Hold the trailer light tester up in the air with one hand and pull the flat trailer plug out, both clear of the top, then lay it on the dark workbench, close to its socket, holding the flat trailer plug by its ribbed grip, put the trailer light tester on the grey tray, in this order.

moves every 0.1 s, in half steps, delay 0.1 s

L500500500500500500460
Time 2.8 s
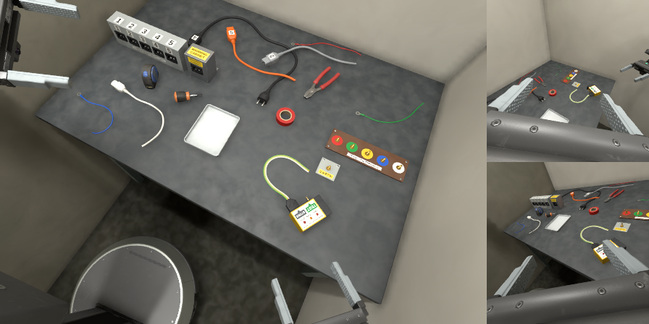C567 R530631250473538588596512525110e528545182 L436576330596528509502522403110e339600352

R498504508 L509502498500500500460e502498501
R494510521503498503500 L522506496500500500460e504494501
R489518537505496506500 L545514496500500500460e506488502
R485528552506496508500 L570526495499500502462e516486501
R479536573507496510500 L579544502499502504500e527504493
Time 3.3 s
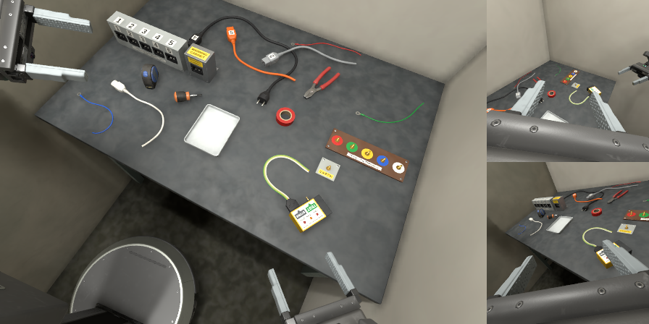C567 R529634256470535589595514527110e530548182 L442578330596528509502522403067e340598352

R473544592509496513500 L574562509496504507500
R470546606509494513500 L557576520495506511500
R468544610507494512500 L538580526494508513500
R467540613505494510500 L523584529494508513500
R467538615502492507500 L514586529494508515500
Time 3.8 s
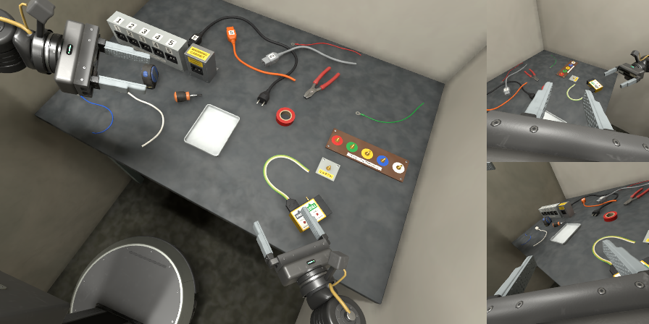C567 R521646282462524589592522533110e535572185 L458596334593537503495518402050e346605349

R467538613498488501500 L511586532494508515500
R465538613494486498500 L511586532493508517500
R460536611490480497500 L511586532493508517500
R454534610486474492500 L511584532494508515500
R449528606481466486500e499548625 L510586532494508515500
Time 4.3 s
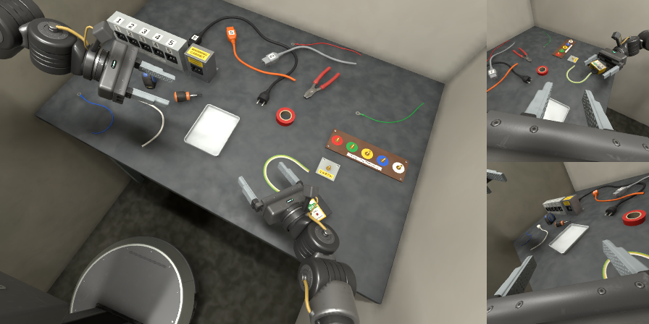C567 R512657313449527582585525546110e536601197 L462620342586550493485511402050e347611346

R445522597477458479500 L510584532493508517500
R449510583477454472500 L510582532493508517500e532502489
R462500566476452468500 L510580532494508515500e537502486
R473498559481452463500 L507570525494506513500
R477502560489454459500 L505548518497504510500
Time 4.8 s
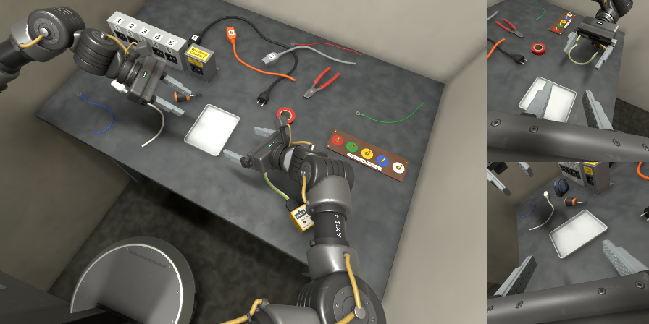C567 R499660336431553549566519572110e534605236 L465642351577561483477502403050e354612344

R473514559498462462500 L504526509
R467526555508472471500 L499510504499500502500
R467532543509480482500
R478524527509488490500
R487514515
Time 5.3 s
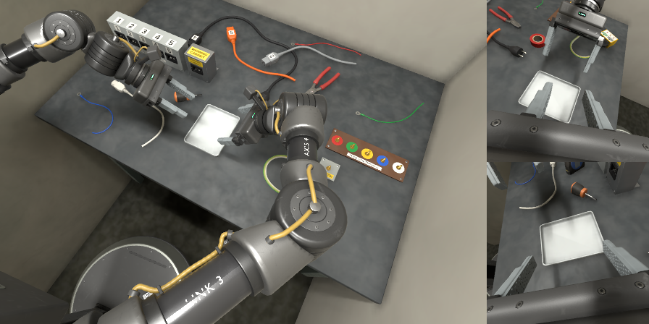C567 R492665350435569532546502589110e523596267 L465647353575563481475500403050e358610343

hold
hold
R499500498
hold
R500500500
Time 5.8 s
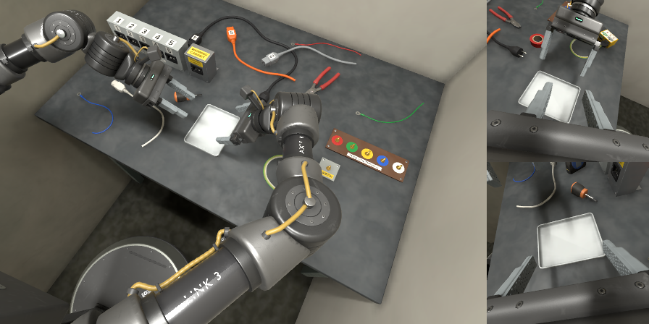C567 R491667351436569533545500589110e522597268 L465647352575564481476500403050e358610343

B501500496
B503500486
B506500472
R505500497 L505500497 B509500458
B511499446
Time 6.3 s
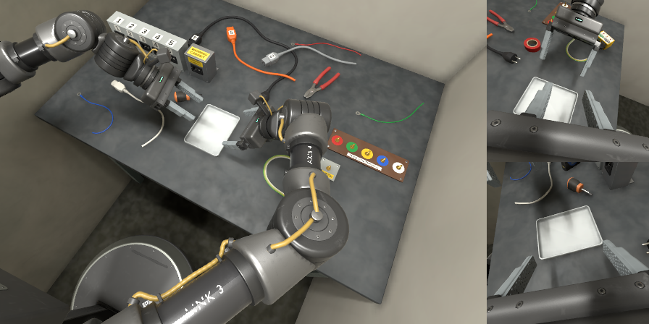C567 R498666346438569536550500586110e524597264 L473647349574563477470500405050e363610345

L505500497 B513499437
R501500496 B514499432
B515499429
L500500500 B515499428
B515499430
